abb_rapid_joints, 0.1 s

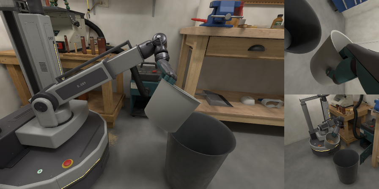R joints -12 117 135 -43 -107 22, 610 -8 601, -35 -33 -88, 79 -60 -9, 0, tips 17 43 121, 21 58 122, 5 51 123, -13 52 118, -28 55 107. Torso joints 12. Camera 570 -532 842, -8 89 -45, 99 11 4
MoveAbsJ [-12.0,117.3,134.7,-43.0,-106.8,21.5], vmax, fine, tool0;
g_MoveTo 0.0;
Set_thumb [16.6,42.8,121.2];
Set_index [21.0,57.9,121.8];
Set_middle [4.8,51.3,122.6];
Set_ring [-12.7,52.5,118.5];
Set_little [-27.7,54.7,107.2];
Set_torso [11.5];

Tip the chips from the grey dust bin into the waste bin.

MoveAbsJ [-12.7,115.1,167.6,-46.0,-107.6,8.9], vmax, fine, tool0;
g_MoveTo 0.4;
Set_thumb [15.8,71.8,104.6];
Set_index [20.2,40.2,114.9];
Set_middle [5.0,42.2,117.8];
Set_ring [-11.9,48.5,116.7];
Set_little [-27.3,54.4,107.3];
